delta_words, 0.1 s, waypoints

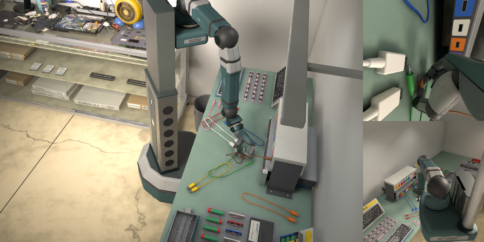R 296 1252 1049, -23 70 -67, 94 -1 -33, 2, tips 19 34 106, 19 57 109, 7 44 66. Base. Camera 1255, 0 69 72, 100 0 0

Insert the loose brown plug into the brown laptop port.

R down 2 tipaway 3 cw 2 tipright 1 close 2t500505497i501491495m500500497 B500500500
